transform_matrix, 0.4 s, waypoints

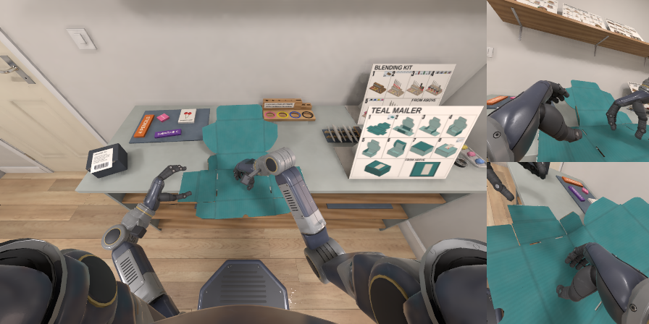R 445 -1 40, -11 8 -99, 76 65 -3, 49, tips 15 15 124, 21 80 126, 4 78 125, -12 79 122, -27 82 110. L 407 208 108, 53 -76 -38, -74 -20 -64, 75, tips 15 -2 125, 21 -92 126, 4 -92 125, -13 -94 122, -27 -92 108. Base. Head 0 52. Camera 107 0 607, 61 0 -79, 0 -100 0
right matrix: -0.637 0.762 -0.113 0.445 0.758 0.646 0.083 -0.001 0.136 -0.033 -0.990 0.040; gripper: 0.049; thumb: 0.015 0.015 0.124; index: 0.021 0.080 0.126; middle: 0.004 0.078 0.125; ring: -0.012 0.079 0.122; little: -0.027 0.082 0.110
left matrix: -0.411 -0.741 0.532 0.407 -0.622 -0.199 -0.757 0.208 0.666 -0.642 -0.379 0.108; gripper: 0.075; thumb: 0.015 -0.002 0.125; index: 0.021 -0.092 0.126; middle: 0.004 -0.092 0.125; ring: -0.013 -0.094 0.122; little: -0.027 -0.092 0.108
base: 0.000 0.000 0.000
head: -0.001 0.908

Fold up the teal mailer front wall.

right matrix: -0.652 0.749 -0.117 0.447 0.744 0.662 0.090 -0.001 0.145 -0.029 -0.989 0.039; gripper: 0.041; thumb: 0.015 0.017 0.124; index: 0.021 0.076 0.126; middle: 0.004 0.076 0.125; ring: -0.012 0.077 0.122; little: -0.027 0.080 0.110
left matrix: -0.427 -0.732 0.531 0.401 -0.625 -0.186 -0.758 0.207 0.654 -0.656 -0.377 0.107; gripper: 0.077; thumb: 0.015 0.001 0.124; index: 0.021 -0.089 0.126; middle: 0.004 -0.090 0.125; ring: -0.013 -0.091 0.122
head: -0.002 0.907
